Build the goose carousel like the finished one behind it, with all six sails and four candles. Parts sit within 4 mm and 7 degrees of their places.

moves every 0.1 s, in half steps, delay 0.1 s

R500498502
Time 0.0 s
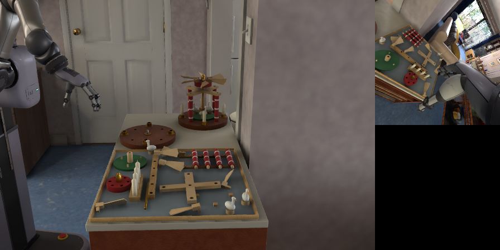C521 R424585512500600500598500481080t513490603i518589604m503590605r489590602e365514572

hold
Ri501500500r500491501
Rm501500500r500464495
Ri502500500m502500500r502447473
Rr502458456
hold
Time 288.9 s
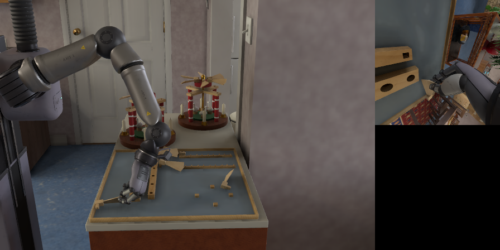C521 R455641481429568521517545412000t512534604i519543606m505545605r492534548e445542524

R523442602540514504500r500501500
R526444619546516503500
R528446625549518502500
R528448629551518502500
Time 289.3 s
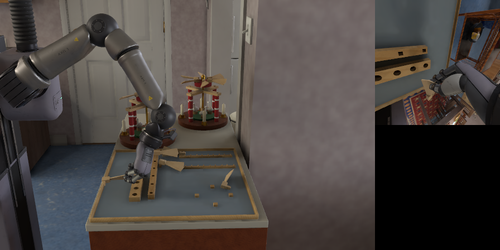C521 R458631496430561538510561421000t512534604i519543606m505545605r492535547e440533522

R528448629551518502500
R528448629551518500500
R528448629551520498500
R526450629550520496500
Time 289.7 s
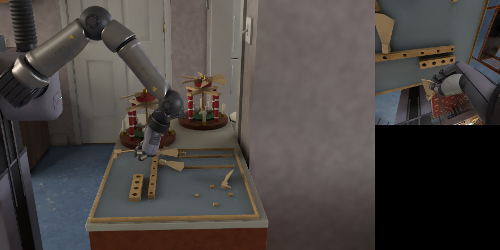C521 R463621519435546560503581442000t512534604i519543606m505545605r492536547e438529518

R527450631550518494500
R527450631550518494500
R527450631551518492500
R527450631551520492500
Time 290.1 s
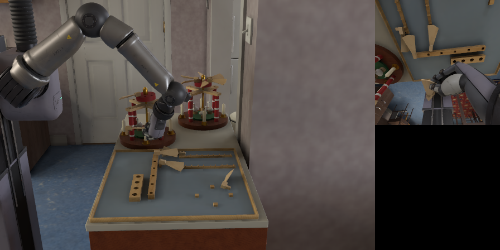C521 R468612542443527577500595467000t512534604i519543606m505545605r492536547e437527514

R527450631551520490500
R527450631549518488500
R529450631548518486500
R527452633548518486500
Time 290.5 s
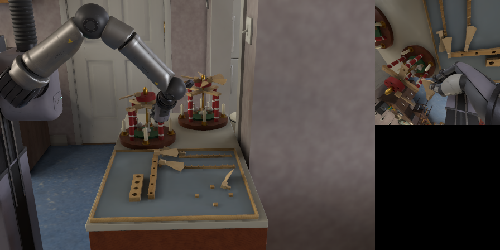C521 R473603564452505588504600496000t512534604i519543606m505545605r492536547e437527511

R527452631546520486500
R525460623544518485500
R520486596534516487500
R513516563523510491500
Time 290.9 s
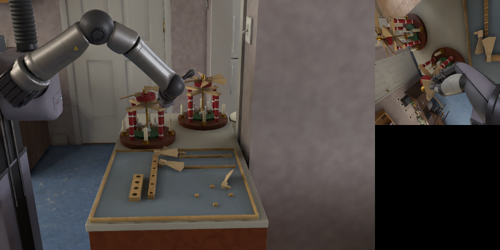C521 R477594586461484591513597523000t512534604i519543606m505545605r492536547e440532510

R506526531
hold
hold
R498502502500502500500
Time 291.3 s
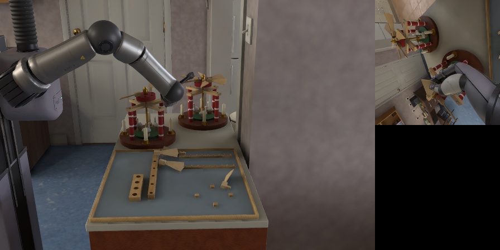C521 R479596594464476590517593532000t512534604i519543606m505545605r492536547e444538511

hold
hold
R500512500502502498500
R500522498503506495500
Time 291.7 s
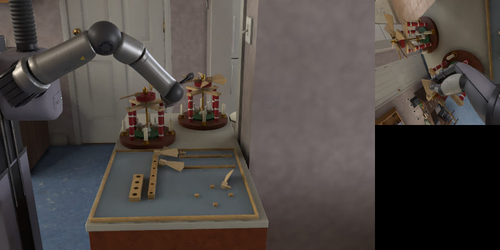C521 R479596595465476590517593532000t512534604i519543606m505545605r492536547e444538511

R500522498503506495500
hold
R496502501502500498500
R496498503
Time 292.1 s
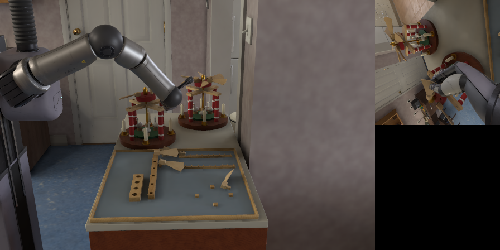C521 R480600594467475591520592533000t512534604i519543606m505545605r492536547e445540509

hold
hold
hold
R498500502502498500500
R498502502
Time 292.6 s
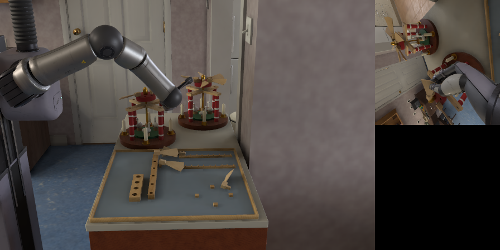C521 R480600594466475591521592533000t512534604i519543606m505545605r492536547e445541509

R498504502
R498506502
R498508500
R498510500
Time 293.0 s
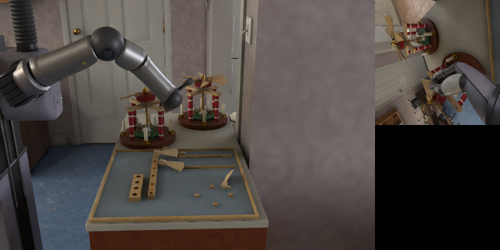C521 R480600594465474590520592534000t512534604i519543606m505545605r492536547e446542509

R498512500
R498512500500502500500
R498510500
R498510500
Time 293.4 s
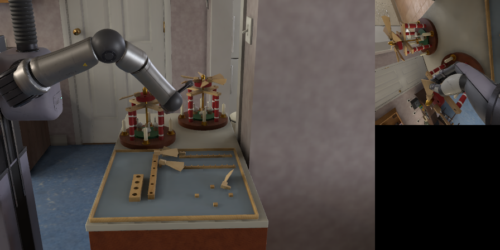C521 R480603594466474590521592534000t512534604i519543606m505545605r492536547e446543509

R498510500
R498508502
hold
Rt502516493m500494497r500501499
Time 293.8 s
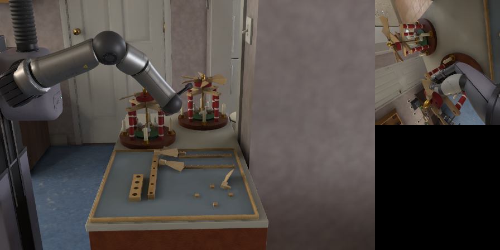C521 R480604594466474590521592534000t512534604i519543606m505545605r492536547e447544509

hold
hold
hold
Rt501512495i499493497m499495498
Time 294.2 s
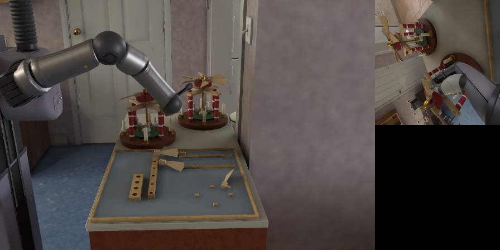C521 R480604594466474590521592534000t512534604i519544606m506545605r492536546e447544509

Rt500504499i500498499m500498499
Rt500499500i500501500m500501500
Rt500498500i500502500m500502500
Rt500497500i500503500m500503500
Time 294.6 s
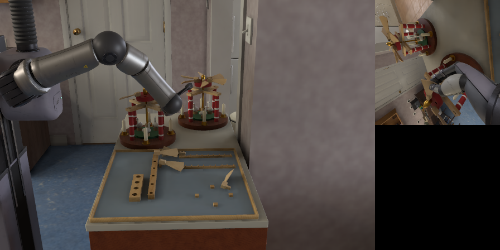C521 R480604594466474590521592534001t512532604i519545606m506546605r492537546e447544509

Rt500496500i500504500m500504500
Rt501491500i500511500m500509500r500499504
Rt501493500
Rr500499504
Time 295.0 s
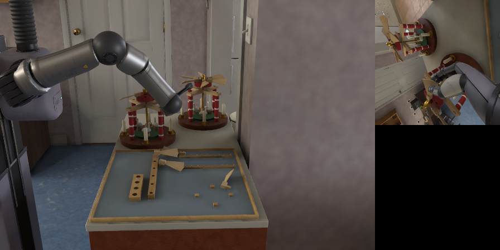C521 R480604594466474590521592534014t512526604i519552606m506553605r492536548e447544509

Rr500499504
R502498498t500499500i501500500r500499504
R518500488498500500500r500499504
R538500474494498499500t500502500i500497500m500497500
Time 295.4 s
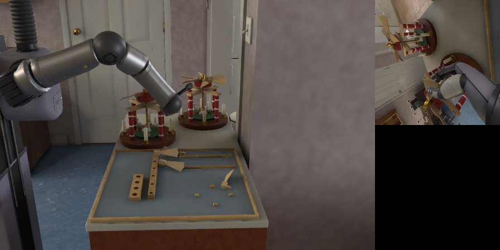C521 R480604594466474590521592534020t512523604i520556606m505556605r492534554e447544509

R556506454479490496500t501504499i500497499m500498499
R567512437460480492500t500502500i500498500m500498500
R568518425445472489500t500504499i500497499m500498499
R563520420436470487500t500500501i500499500m500499501
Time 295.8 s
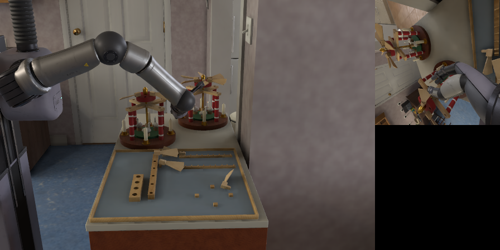C521 R489606586459488590521595522015t513526604i520553605m505554605r492534555e447545512

R557522417434468485500t500503500i500498500m500499500
R550522416433468481500t500499501i500501501m500500501
R542522416434468477500
R536522415436468474500i500501500
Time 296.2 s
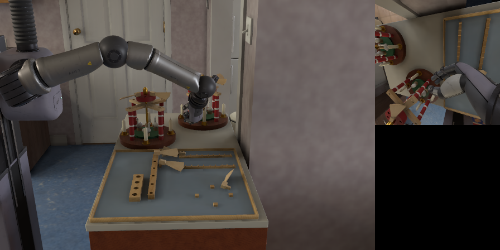C521 R499612571444526578529595490013t513527604i520552606m505553605r492534555e448549521

R534522416437468470500t500499500
R534524418438468468500
R540524418440468465500
R547524421441468463500
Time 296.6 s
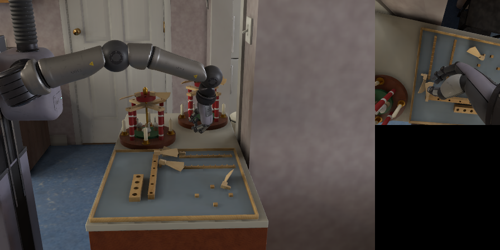C521 R505617556439561551550579464014t513526604i520553605m505553606r492534555e448553526

R555524421443468461500
R564526424446466456500
R577526427448466454500
R586528431451466451500
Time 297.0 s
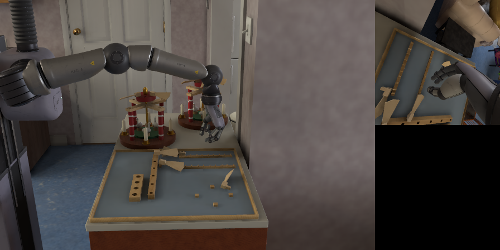C521 R516622541451586515573550454015t513526604i520553605m505553606r492534555e448555530

R593532434453468450500
R591538437458470453500
R565548450468478464500
R536552466481486477500
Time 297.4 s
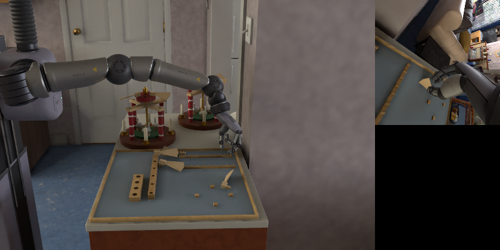C521 R532628528476596483591516461015t513526604i520553605m505553606r492534555e449564531

R511540482
hold
hold
R498500500
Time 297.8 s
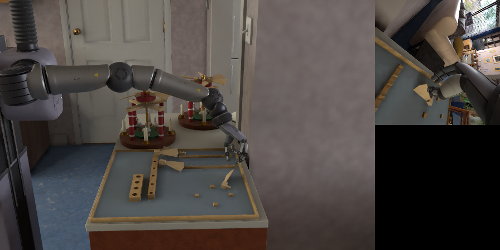C521 R536635525484596477593507464015t513526604i520553605m505553606r492534555e449569531

hold
R498502500
R495514497
R493530493
R490542490
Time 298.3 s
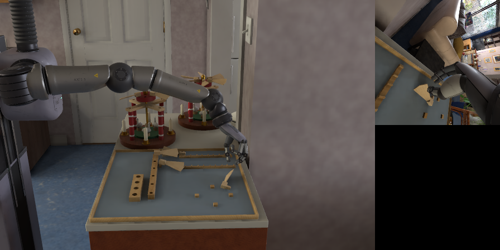C521 R536636525484596477593507464015t513526604i520553605m505553606r492534555e449570531

R489544488502500500500
R492530491
hold
hold
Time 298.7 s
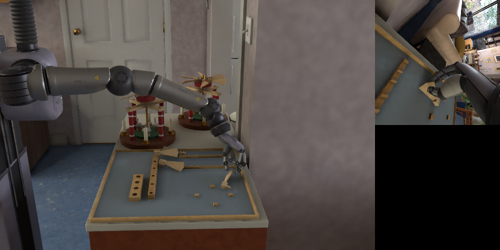C521 R534643523484596478593507464015t513526604i520553605m505553606r492534555e449572531

Rt500504500i500496500m500495500
R498498500t500505500i500495500m500494500
Rt500505500i500495500m500494500
Rt500505500i500495500m500494500
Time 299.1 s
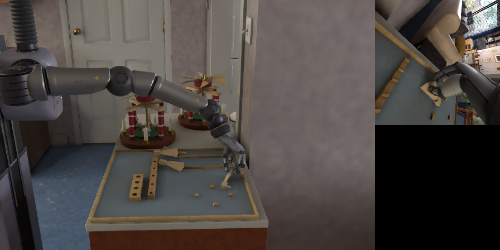C521 R534643523484596478593507464009t513528604i520550605m505549606r492534555e449572531

Rt500504500i500495500m500494500
Rt500499500i500494500m500499499
Rt500505498i499498499m499497498
Rt501512496i499496498m499494497r500500498
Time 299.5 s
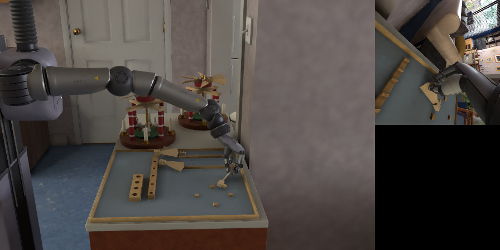C521 R534643522484596478593508464002t512530605i520545606m506545606r492534555e449572530

Rt502518493i498494496m499492496
Rm499492496r500500497
Rt503518493i498493496m499490495
Rr500500498
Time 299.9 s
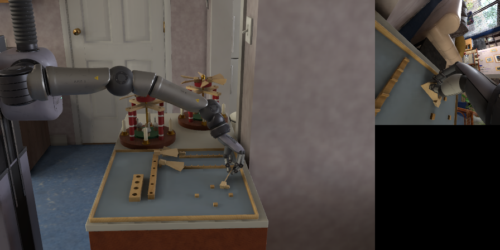C521 R534643522484596478593508464000t512533604i519543605m505544606r492534553e449572530

R498500500r500500498
Rr500500498
hold
Rt502516494r500500498
hold
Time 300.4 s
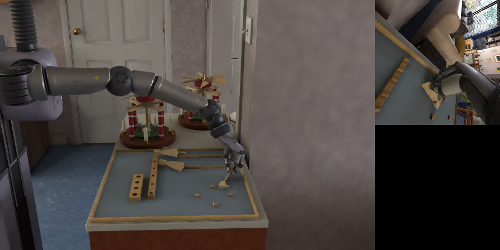C521 R534643522484596478593507464000t512534604i519544605m503544606r492534549e449572530

hold
R498478500r500501498
R493456504500504502500
R474442513508518509500
R450442525514536520500
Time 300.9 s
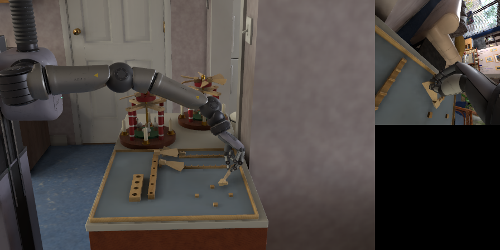C521 R534639522483596479592508463000t512533604i519544605m503543605r492535547e449570531

R430450535522550528500m501492496r500501500
R422456538525556534500
R423460544530558535500t501517493
R430462545533560532500
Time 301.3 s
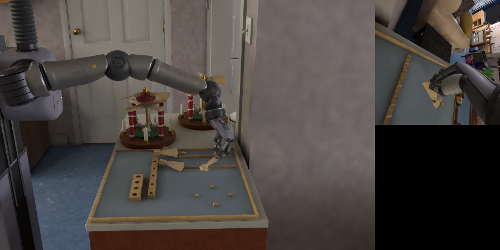C521 R522631529465594498576528441000t512533604i519544605m504543605r492536547e448561533

R440462547537562529500
R448462547538562525500
R453462548539560523500
R453462548542560518500
